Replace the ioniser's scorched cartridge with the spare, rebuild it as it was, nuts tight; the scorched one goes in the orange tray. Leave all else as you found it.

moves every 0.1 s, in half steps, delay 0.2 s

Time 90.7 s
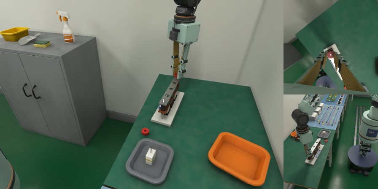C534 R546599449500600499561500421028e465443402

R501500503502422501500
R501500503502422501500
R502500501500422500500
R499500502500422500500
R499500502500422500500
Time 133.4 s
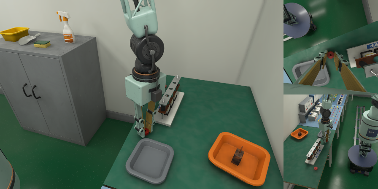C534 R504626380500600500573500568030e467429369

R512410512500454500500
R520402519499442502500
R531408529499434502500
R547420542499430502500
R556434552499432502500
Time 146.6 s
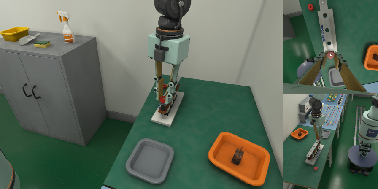C534 R524600398500600500566500425029e457421374

R498500499499580502500
R498500499500580500500
R498500499500580500500
R498500499500580500500
R498500499500578500500
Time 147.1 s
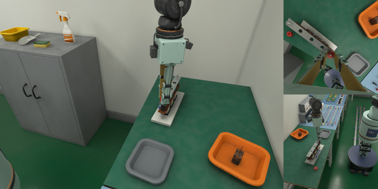C534 R524600398500600500495500400029e457421374

R498500499499578502500
R498500499502580501500
R500500500500580500500
R500500500499580502500
R500500500500580500500
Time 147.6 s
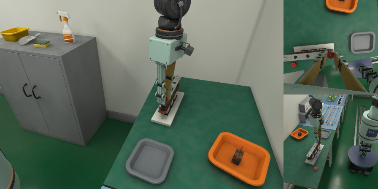C534 R524600398500600500427500431029e457421374

R500500500502580501500
R500500500500580500500
R500500500500580500500
R500500500500580500500
R500500500500580500500
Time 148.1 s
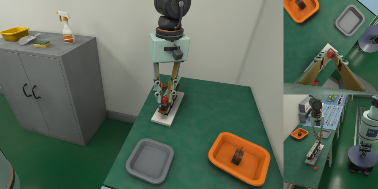C534 R523600398500600500400500501029e457421374

R500500500500580500500
R500500500502580501500
R500500500500578500500
R500500500500564500510
R500500500500532500500
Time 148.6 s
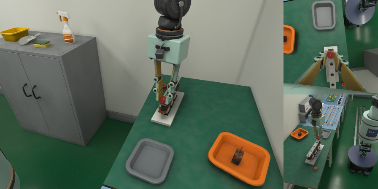C534 R523600398500600500429500570029e457421374

R500500500500508500500
hold
hold
hold
hold
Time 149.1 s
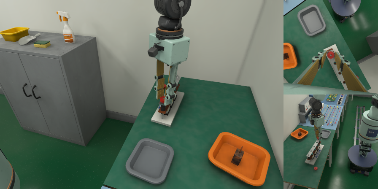C534 R523600398500600500446500584040e457421374

hold
R500500500500466500500
R500500500500432500500
R500500500500420500500
R500500500500420500500
R500500500500420500500
R500500500500420500500
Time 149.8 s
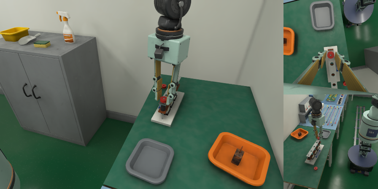C534 R523600398500600500413500549040e457421374

R500500500500420500500
R500500500500420500500
R500500500500420500500
R500500500500420500500
R500500500500420500500
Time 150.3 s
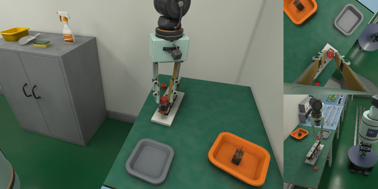C534 R523600398500600500403500475040e457421374

R500500500500420500500
R500500500500422500500
R500500500500422500500
R500500500500420500500
R500500500499420502500
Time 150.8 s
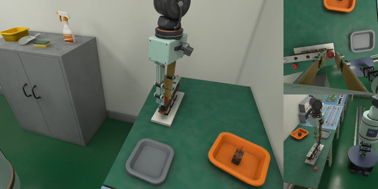C534 R523600398500600500448500415040e457421374

R500500500499420502500
R500500500500420500500
R500500500500420500500
R500500500500422500500
R500500500500422500500
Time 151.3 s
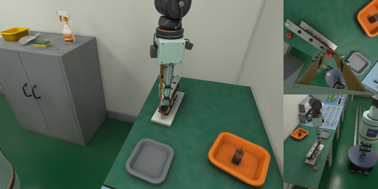C534 R523600398500600500522500402040e457421374

R500500500500420500500
R500500500500420500500
R500500500500420500500
R500498500500420500500
R500500500500420500500
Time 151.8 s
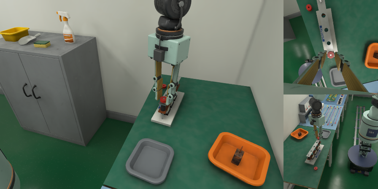C534 R523600398500600500583500445040e457421374

R500502500500420500500
R500500500500420500500
R500500500500422500500
R500500500500422500500
R500500500500420500500
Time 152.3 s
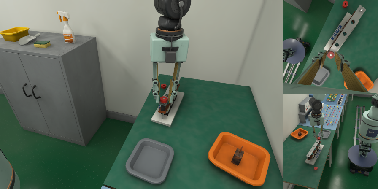C534 R523600398500600500598500518040e457421374

R500500500500420500500
R500500500500420500500
R500500500500420500500
R500500500500420500500
R500500500500420500500
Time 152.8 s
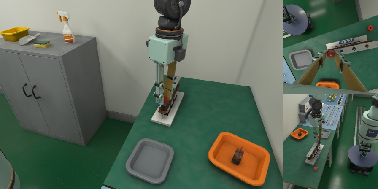C534 R523600398500600500559500581040e457421374

R500500500500420500500
R500500500500432500500
R500500500500462500500
hold
hold
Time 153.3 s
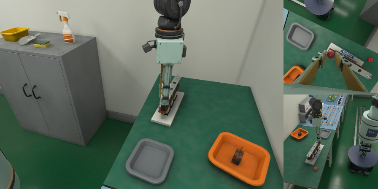C534 R523600398500600500493500600040e457421374

R500500500500500500460
hold
hold
hold
hold
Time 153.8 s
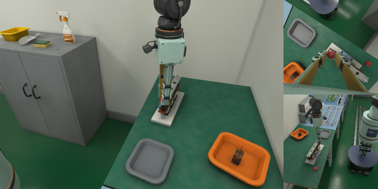C534 R523600398500600500491500600031e457421374

hold
R500500500500510500500
R500500500500542500500
R500500500500568500500
R500500500500578500500
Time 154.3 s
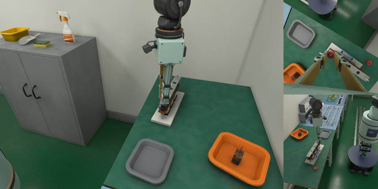C534 R523600398500600500505500600029e457421374

R500500500500580500500
R500500500500580500500
R500500500500580500500
R501500498500580500500
R501500498500580500500
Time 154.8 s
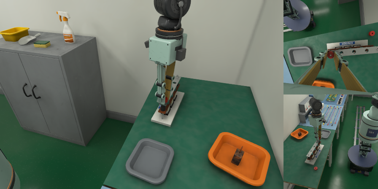C534 R523600398500600500573500569029e457421374

R500500500500580500500
R500500500500580500500
R500500500500580500500
R501500498500580500500
R499500497500580500500
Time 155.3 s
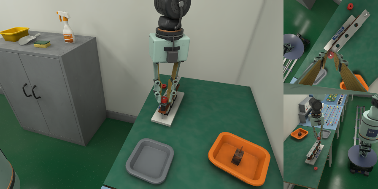C534 R523600398500600500600500499029e457421374

R499500497500580500500
R498500499500580500500
R498500499500580500500
R498500499500580500500
R498500499500580500500
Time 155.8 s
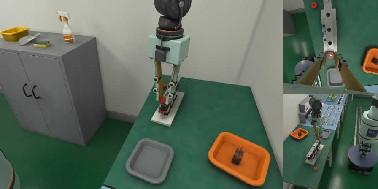C534 R524600398500600500571500430029e457421374

R498500499500580500500
R498500499500580500500
R498500499500580500500
R498500499500580500500
R498500499500580500500
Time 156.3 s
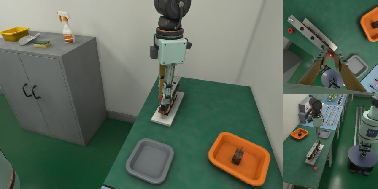C534 R524600398500600500503500400029e457421374

R498500499500578500500
R498500499500580500500
R498500499499580502500
R500500500499580502500
R500500500500580500500
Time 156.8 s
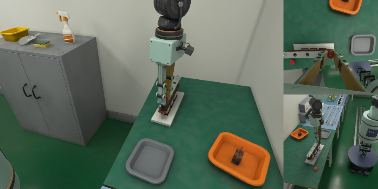C534 R524600398500600500433500426029e457421374

R500500500500580500500
R500500500500580500500
R500500500500580500500
R500500500500580500500
R500500500500580500500
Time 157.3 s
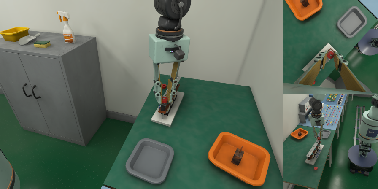C534 R523600398500600500400500494029e457421374

R500500500500580500500
R500500500500578500500
R500500500500580500500
R500500500500580500500
R500500500500564500510
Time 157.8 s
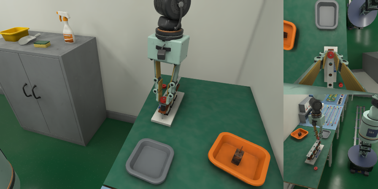C534 R523600398500600500424500565029e457421374

R500500500500532500509
hold
hold
hold
hold
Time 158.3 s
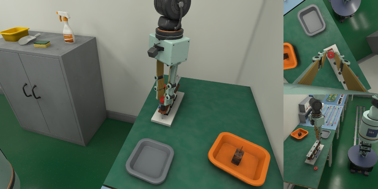C534 R523600398500600500446500584039e457421374

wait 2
R500500500500466500500
R500500500500432500500
R500500500500420500500
R500500500500420500500
R500500500500420500500
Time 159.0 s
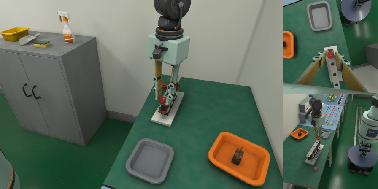C534 R523600398500600500417500556039e457421374

R500500500500420500500
R500500500500420500500
R500500500500420500500
R500500500500420500500
R500500500500420500500
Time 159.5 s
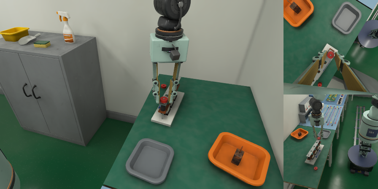C534 R523600398500600500402500482039e457421374

R500500500500422500500
R500500500500420500500
R500500500500420500500
R500500500500422500500
R500500500500420500500
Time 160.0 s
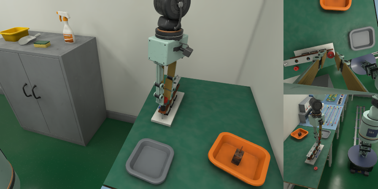C534 R523600398500600500441500419039e457421374

R500500500500420500500
R500500500500420500500
R500500500500420500500
R500500500498420499500
R500500500498420499500
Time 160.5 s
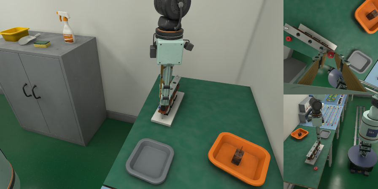C534 R523600398500600501514501401039e457421374

R500500500500422500500
R500500500500422500500
R500500500500420500500
R500500500500420500500
R500500500500420500500
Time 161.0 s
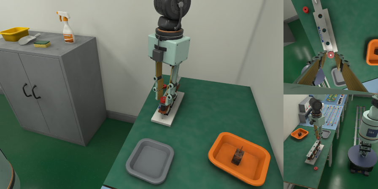C534 R523600398500600500579500438039e457421374

R500500500500420500500
R500500500500420500500
R500500500500420500500
R500500500500420500500
R500500500500422500500
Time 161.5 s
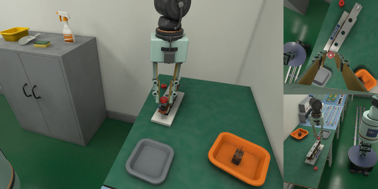C534 R523600398500600500599500510039e457421374

R500500500500422500500
R500500500500420500500
R500500500500420500500
R500500500500420500500
R500500500500420500500
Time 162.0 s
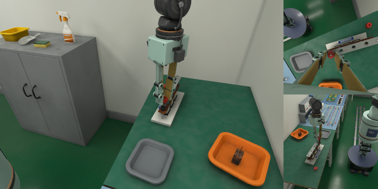C534 R523600398500600500565500576039e457421374

R500500500500420500500
R500500500500420500500
R500500500500432500500
R500500500500462500500
hold
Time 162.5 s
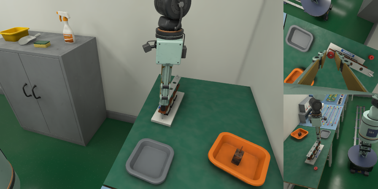C534 R523600398500600500497500600039e457421374

hold
R500500500500500500461
hold
hold
hold
hold
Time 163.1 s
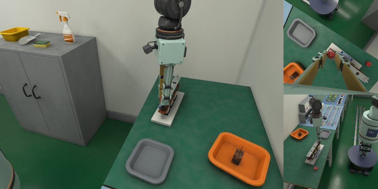C534 R523600398500600500491500600031e457421374

hold
R500500500500510500500
R500500500500542500500
R500500500500570500500
R500500500500578500500
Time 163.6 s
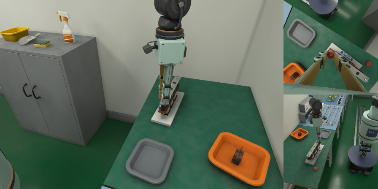C534 R523600398500600500498500600030e457421374

R500500500500578500500
R500500500500580500500
R501500498500580500500
R501500498500580500500
R501500498500580500500
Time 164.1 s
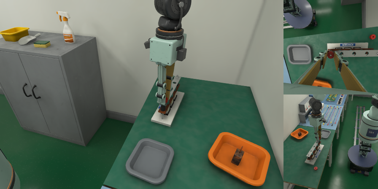C534 R523600398500600500567500574030e457421374

R500500500500580500500
R500500500500580500500
R501500498500580500500
R501500498500580500500
R499500497498580499500
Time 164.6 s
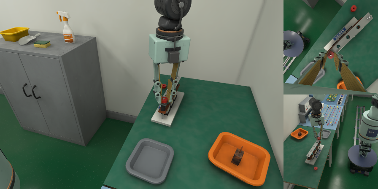C534 R523600398500600500600500507030e457421374

R498500499498580499500
R498500499500580500500
R499500497500580500500
R499500497500580500500
R498500499500580500500
